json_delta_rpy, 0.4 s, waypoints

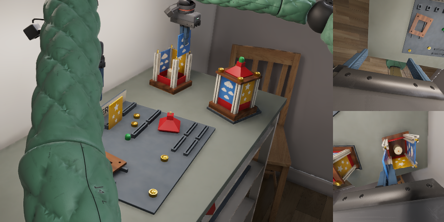R 895 -466 211, -1 -8 -100, 99 -11 0, 3. L 687 361 340, 0 0 -100, 0 -100 0, 110. Base. Camera 216 852 709, 42 -77 -48, -85 -52 8

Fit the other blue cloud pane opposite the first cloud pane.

{"right": {"position": {"x": 0.6, "y": -0.3, "z": -9.8}, "grip": 0.00}, "left": {"position": {"x": -0.1, "y": -0.1, "z": 0.1}}}
